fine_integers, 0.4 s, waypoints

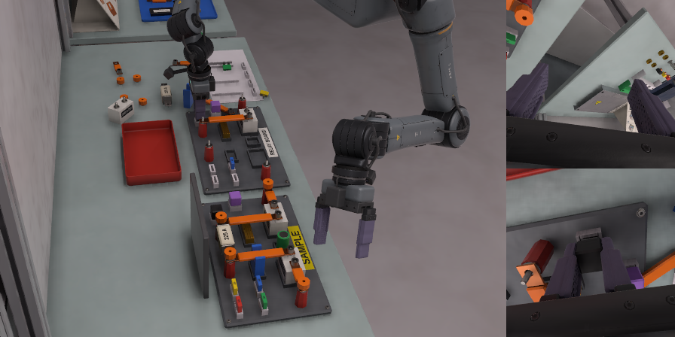R 292 -291 56, 0 0 -100, -29 -96 0, 27. L 363 505 237, 31 41 -86, -26 90 34, 94. Base. Camera 970 1166 1098, -41 -68 -61, -87 49 5
29193,-29149,5604,-31047,4659,4,2682,36325,50542,23700,-2815,27032,5555,9400,0,0,0

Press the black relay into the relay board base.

29212,-29144,4163,-31045,4640,4,0,36305,50569,23732,-2696,27120,5530,9400,-28,-29,-3
